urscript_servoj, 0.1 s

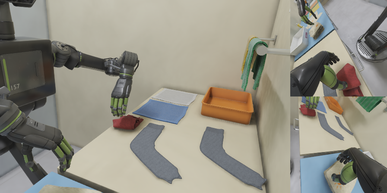R joints 111 70 -112 123 -90 47 -172, 424 -212 944, 1 0 -100, 70 71 1, 48, tips 15 15 124, 21 78 126, 4 78 125, -13 79 121, -27 81 109. L joints 49 61 -39 119 95 -90 -35, 366 239 920, -1 21 -98, -7 97 21, 75, tips 15 -2 124, 21 -92 125, 4 -92 125, -13 -92 121, -27 -94 108. Torso joints 370. Base. Camera 800 -518 1293, -36 87 -34, 91 40 5
servoj([1.9361, 1.2269, -1.9533, 2.1433, -1.5758, 0.8232, -3.0082]) # right
rq_move(127) # right
set_thumb([0.015, 0.015, 0.124]) # right
set_index([0.021, 0.078, 0.126]) # right
set_middle([0.004, 0.078, 0.125]) # right
set_ring([-0.013, 0.079, 0.121]) # right
set_little([-0.027, 0.081, 0.109]) # right
servoj([0.8615, 1.0719, -0.6845, 2.0841, 1.6495, -1.5748, -0.6168]) # left
rq_move(56) # left
set_thumb([0.015, -0.002, 0.124]) # left
set_index([0.021, -0.092, 0.125]) # left
set_middle([0.004, -0.092, 0.125]) # left
set_ring([-0.013, -0.092, 0.121]) # left
set_little([-0.027, -0.094, 0.108]) # left
set_torso([0.370])
set_base([0.000, 0.000, 0.0000])

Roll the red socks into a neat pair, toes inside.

servoj([1.9358, 1.2261, -1.9534, 2.1418, -1.5750, 0.8227, -3.0091]) # right
set_index([0.021, 0.078, 0.125]) # right
set_middle([0.004, 0.079, 0.125]) # right
set_little([-0.028, 0.081, 0.109]) # right
servoj([0.8558, 1.0757, -0.6841, 2.0758, 1.6492, -1.5724, -0.6294]) # left
rq_move(33) # left
set_thumb([0.015, 0.004, 0.124]) # left
set_index([0.021, -0.098, 0.125]) # left
set_middle([0.004, -0.098, 0.125]) # left
set_ring([-0.013, -0.098, 0.121]) # left
set_little([-0.027, -0.098, 0.106]) # left
set_base([0.000, 0.000, -0.0002])
